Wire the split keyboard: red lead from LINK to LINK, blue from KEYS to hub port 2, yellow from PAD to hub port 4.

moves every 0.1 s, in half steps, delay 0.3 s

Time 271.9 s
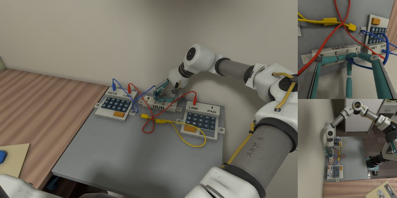C542 R505657428453585524441449563013t500488699i512498696m491513697e573574331

R495494495t500485501i512516505m488498503
R497492494t500485502i504509502m496500501
R499496494t500488501i498500499m501500499
R499496494t500490502i496497499m503500499
R503488491i497496499
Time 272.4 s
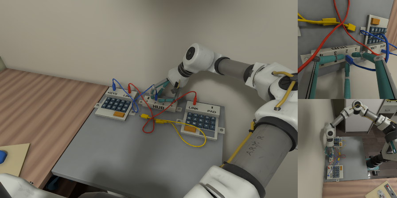C542 R504656428453585524441450563030t500482698i521512701m480510700e573573330

R508474486t500494502
R513456483
R517436483t500504500
R519414482t500507500
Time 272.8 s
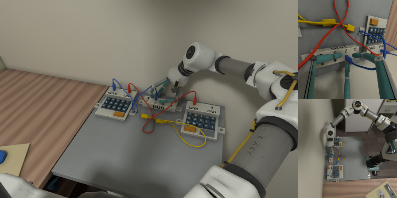C542 R505655428453585524441450563034t500474699i519512700m481510700e574572330

R519402479504494499500t500507499
R510402474519468495500
R498414468534438488500
R489438471548416484500
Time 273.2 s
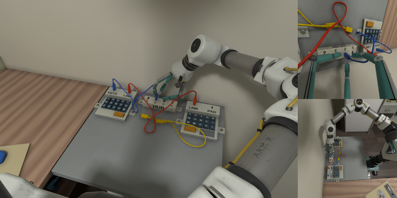C542 R508645425453585524441450563033t500475700i519511700m481510700e576568326

R482458477554410483500e520522484
R480478479556408484500e518528489
R477486482558408484500
R477494484560410484500
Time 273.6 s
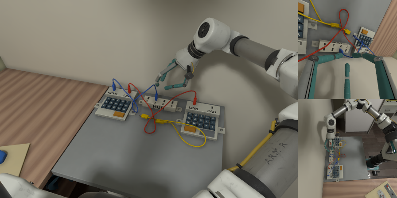C542 R509630420450583524424445534030t500478699i519511700m481510700e579565320

R475500486562410483500
R476502488564412483500
R476506488564412483500
R476508488566414482500
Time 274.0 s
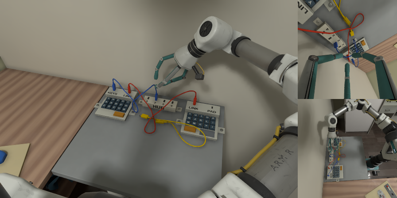C542 R505627417445580524417453470030t500478699i519511700m481510700e582570318

R473512486566414482500
R474516488568414484500
R474520488570416484500e508546499
R474524488572418483500
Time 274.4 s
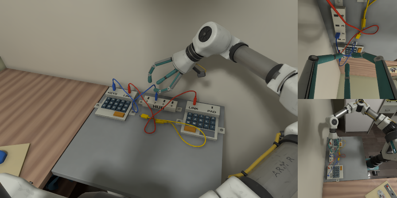C542 R501628415441577524445482419030t500478699i519511700m481510700e584577318

R472526489572418483500
R472530489574420483500
R472536491574420483500
R472546491576422483500
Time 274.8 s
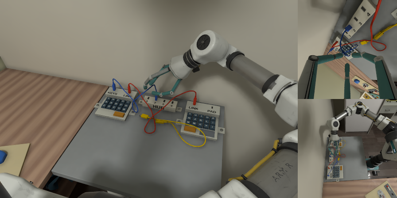C542 R496631414436573523492524403030t500478699i519511700m481510700e585585318

R470554491577424485500
R468570491571432486500
R470582491561442487500e497566494
R478582492539462491500
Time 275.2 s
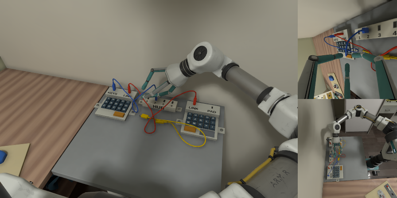C542 R492637412432569523539561431030t500478699i519511700m481510700e586595318

R485570495522480496500
R491548497
R496528499
R498512498
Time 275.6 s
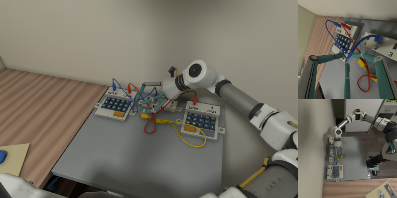C542 R487651411429566523561575476030t500478699i519511700m481510700e585606318

hold
hold
hold
R496508499t500501500i498499499m502500500
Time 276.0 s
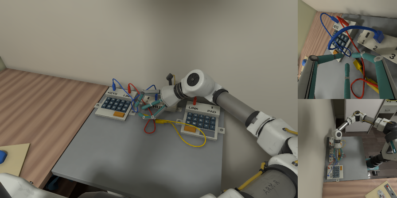C542 R486657411428565523562576480030t500478699i519511700m481510700e585610317

R492518499500502498500i499500500m501500500
R492526499
R494526499
R496518499
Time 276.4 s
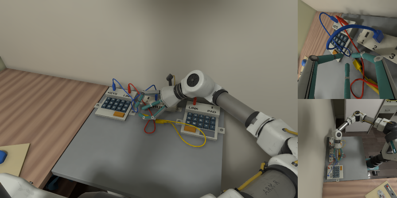C542 R486658411428565523562576480029t500479699i518510699m482510700e585610317

R498510498
R504504497
R509500492i500501499
R518498489
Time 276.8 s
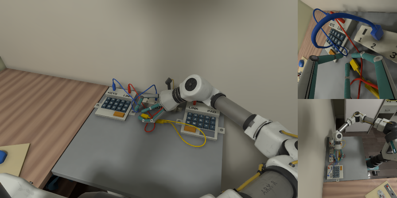C542 R485663411429566524563575479028t500479699i518510700m482510700e584612317

R522498484
R526498483i500501500
R524498484
R518500489
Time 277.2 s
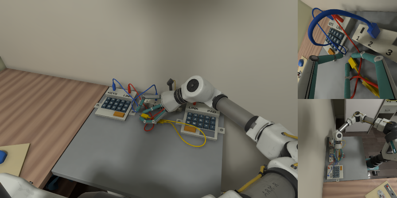C542 R488663410429566524563575479028t500479699i518510699m482510700e585612316

R509504494
Ri499502501
hold
Ri499503501
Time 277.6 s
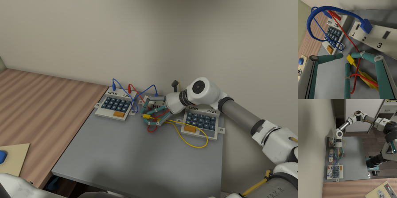C542 R492663408429566524563575479028t500479699i519509699m482510700e587612312

Rm500502500
Rm499503500
R498498498i500504500
R498488498i500505500
R500476498498498500500m499503501
R502468500500494500500
R506470499500490500500m500499500
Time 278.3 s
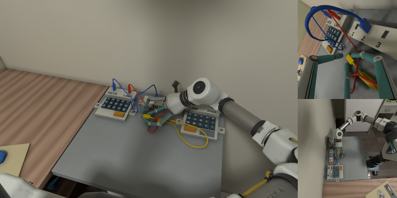C542 R492664408429566524562575479028t500479699i518509699m482509699e587613312

R508488501500488500500
R508506499500486500500i500500501
R506520499i500498500
R502524500500494500500i500497500
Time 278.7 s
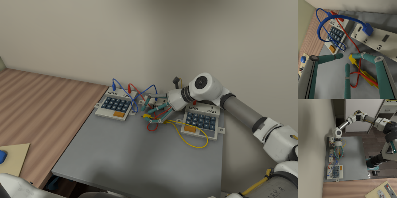C542 R493659407428566521563575482030t500479699i518513699m481511700e587611313

R502520498
R500512498
hold
hold
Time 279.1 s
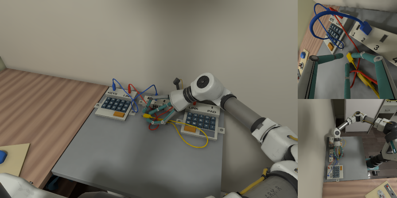C542 R494663407427566517564575485029t500479699i518510700m481511699e586613314

Ri499502500m501501500
Ri499503500
Rm501502501
hold
R498498500500504500500i499504500m500503501
R498496502500506500500e505492495
R498498502500506500500i499504500
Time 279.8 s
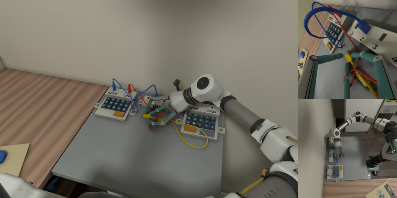C542 R494664407426566517564575485028t500479699i518508699m482509699e586614314

R500500500i500504500m501503500
R500502500m501503500
hold
hold
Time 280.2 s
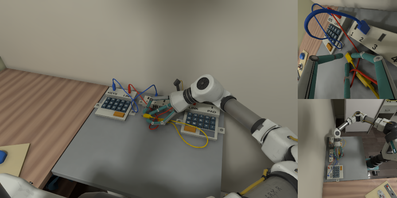C542 R494663408427566518564575484028t500479699i518510699m482510700e586613314

Rt500504501i492495498m508496498
hold
R498500498t500505500i493496498
Rt500504499i496500498m505499498
Ri496501499
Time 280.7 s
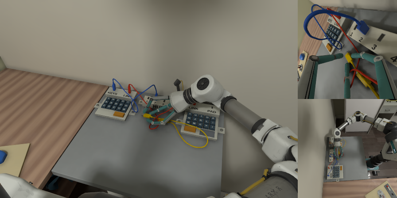C542 R494664408427566519563576483025t500480700i516509699m483509699e586613314

Rt500502500
hold
hold
hold
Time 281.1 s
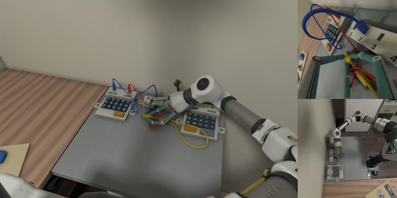C542 R494664408427566519563575483017t500486699i514506698m486506698e586613314

R498494498
R498488498
R498478498
R498472498
R498478498
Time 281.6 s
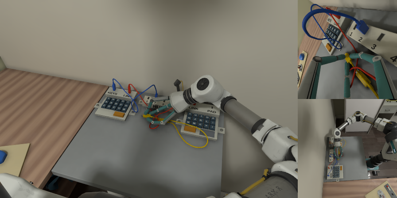C542 R494664408427566519563575483016t500487700i514506698m487507698e586613314

Ri495499498
hold
hold
Ri484492494m516492494
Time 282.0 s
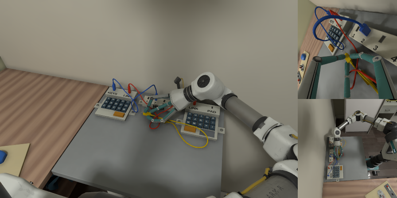C542 R495660408427566519563575483016t500487700i514507698m487507698e587611314

hold
Ri484494494
Ri485499495m515498495
hold
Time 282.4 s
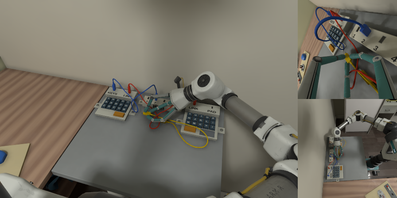C542 R495660408427566519563575483015t500487700i513505697m487506698e587611314

Rt500500499
hold
hold
hold
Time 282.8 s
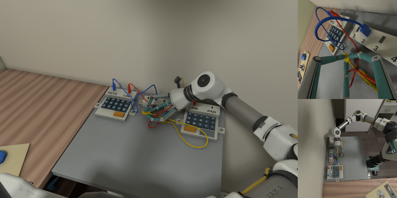C542 R495660408427566519563575483013t500487700i512502697m487503697e587611314

Rt500500501i485496496m514496497
Ri482495493m518495493
Ri482496493
hold
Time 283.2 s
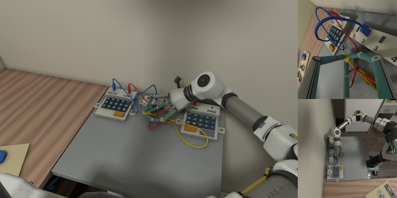C542 R494660408427566519563575483013t500487699i512502697m487503697e587611314

Rt500501499m518497493
Rt500502499i482498494
Rt500503499
hold
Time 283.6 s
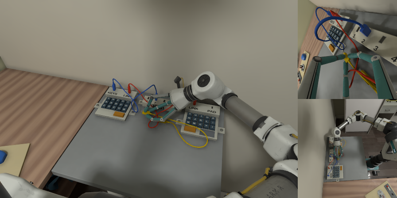C542 R494660408427566519563575483013t500486700i512501697m487502697e587611314

hold
hold
Rt500499501i481496493m519496493
Rt500498501i481497493
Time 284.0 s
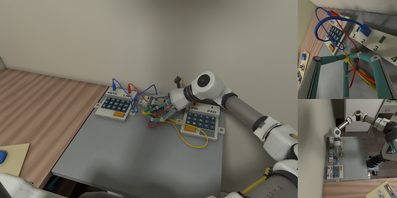C542 R494660408427566519563575483012t500487699i512501697m487502697e587611314

Rt500498501
hold
Rt500500499
Rt500502498
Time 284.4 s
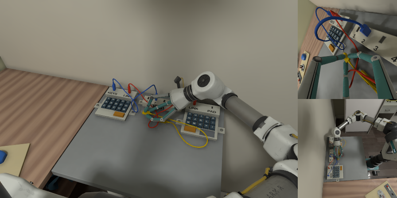C542 R494660408427566519563575483013t500486700i512501697m487502697e587611314

hold
hold
hold
R493496483
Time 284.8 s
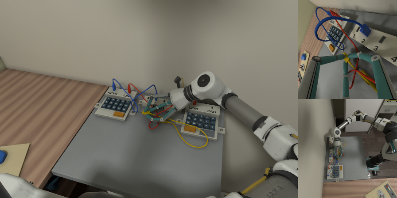C542 R494660408427566519563575483013t500486699i512501697m487502697e587611314

R486494466
R480492443
R475488423
R473482403
R473472391498502500500
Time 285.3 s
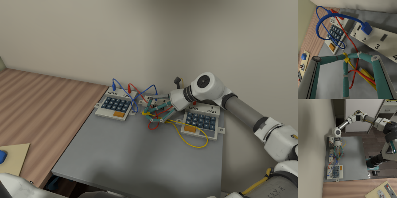C542 R494660406427566519563575483013t500487699i512501697m487502697e588611312

R484456397486512502500
R498442417472524505500e528456440
R512442453455540508500e519456460
R519450482443552512500e512460476
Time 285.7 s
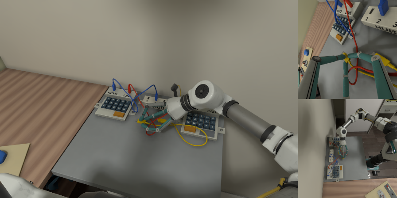C542 R490657391427566520563575483013t500487699i512501697m487502697e592609303

R523460506435560513500
R525464518434562516500
R526468524436564515500
R525472526436564515500
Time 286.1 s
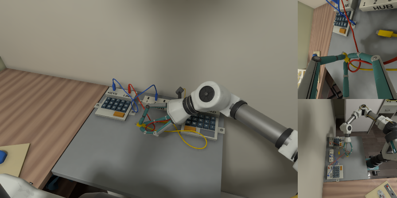C542 R491648380429567520554571454013t500487699i512501697m487502697e596602295

R526474530437564513500
R524476532438564515500
R526478534438566515500
R526480534438566515500e497472509
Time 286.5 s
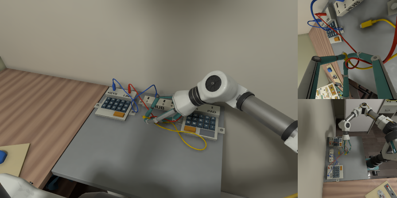C542 R496643384430568520522548415013t500487699i512501697m487502697e596597295

R527480536438566515500
R527484538438566515500
R528486542440568515500
R528488542440568515500
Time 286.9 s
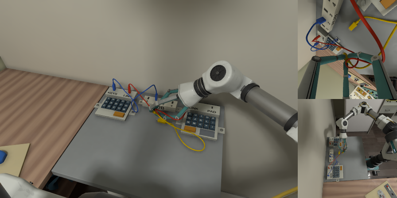C542 R501639390431570521483512402013t500487699i512501697m487502697e596593298

R528488544442568516500
R526492546442568516500
R529496550442570516500
R529500552442570516500e485478529
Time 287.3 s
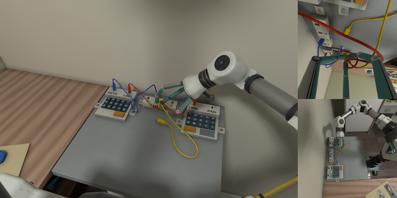C542 R507637398434571522447475419013t500487699i512501697m487502697e594588302

R532506557442570516500e481478534
R533514563444568518500
R536530567452560514500
R534544565464548512500
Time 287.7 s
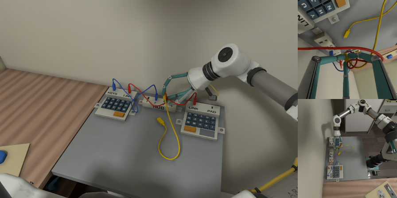C542 R512637407436573523425446461013t500487699i512501697m487502697e592585306

R525550552477530506500
R515546538
R506532521
R500520510
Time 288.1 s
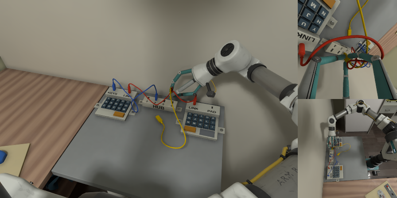C542 R519642418437574524425434508013t500487699i512501697m487502697e588583314

hold
R498502500
hold
hold
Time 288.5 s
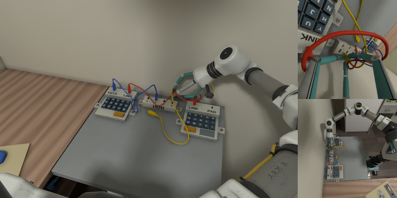C542 R521649424438575524427434516013t500487699i512501697m487502697e585586318

hold
R497504496500504502500
R497508496498508502500
R499510496
R498506498
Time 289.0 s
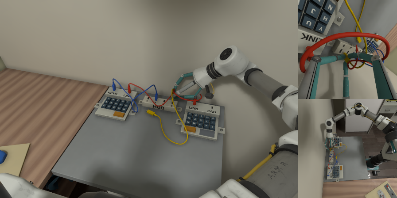C542 R521649424438575525427434516013t500487699i512501697m487502697e585587318

R498506498
R496506499
R498508498
R498508498
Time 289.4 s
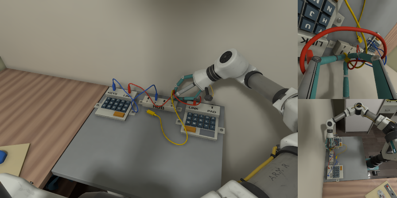C542 R522651424438574526428433519013t500487699i512501697m487502697e586587317

R498510498
R498512498
R500516498
R500516498
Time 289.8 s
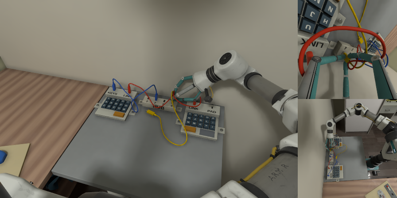C542 R522653424438574526428433519013t500487699i512501697m487502697e586588317

R500518498
R500518498
hold
hold
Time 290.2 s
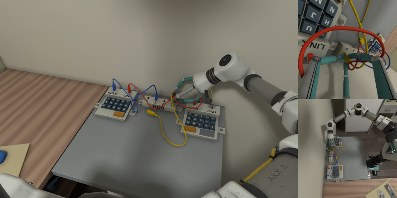C542 R522654424438574526428433519013t500487698i512502697m487503697e586589317

hold
R497502496t500493501i506507503m496506502
R495494495t500489502i509510504m494509503
R495492495t500489501i510510504m493509503
R493488495t500491501i508507502m496505501
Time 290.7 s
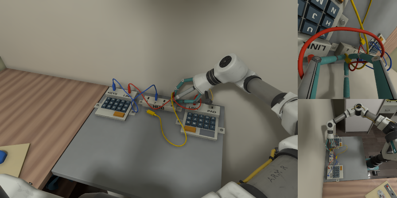C542 R522655424438574526428433519013t500487698i511503696m487504697e586590317

R497492494t500493501m500499500
R499492496
R505484495t500502499i494496498m506495498
R511472494t500509497i487491496m511493496
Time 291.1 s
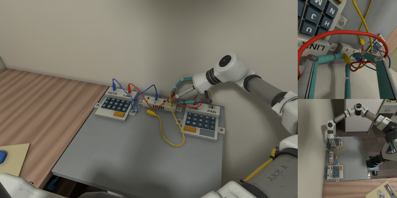C542 R522654423438574526428433519035t500477699i521513700m480513700e586589317

R521452490t500515496i482488494m515491494
R528436487502500500500t500508498i492494497m507496497
R531416478504498499500t500500501i501501501m499501501
R525404471508492497500t500491503i511507504m488507504
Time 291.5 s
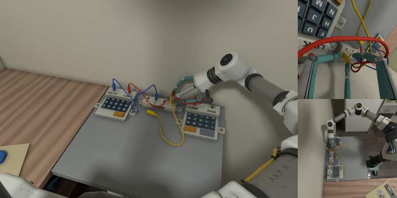C542 R523652423438574526428433519025t500479698i516510699m486508698e587588316

R511406470529468491500t500490503i511506504e513470469
R493420471550442483500t500494502m493504502e510488478
R477446475567424478500m497502501e509506484
R471466483573420475500t500501500e508520488
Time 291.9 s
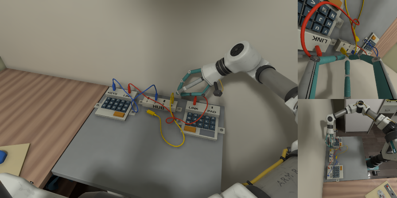C542 R528640420438574527428433517015t500484698i511507698m489506697e589584312

R465484486575420475500e507528493
R464492490577420475500e505528495
R464500490577420475500
R464504492579422474500
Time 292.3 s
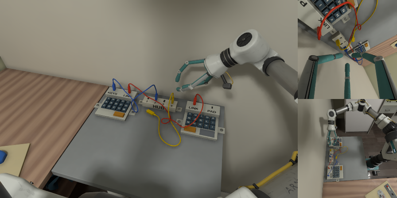C542 R526629416436572528424445465030t500478700i519510700m482511699e591582308

R462510492579424474500
R460514493581424474500
R458520493580424472500
R458526493582426472500
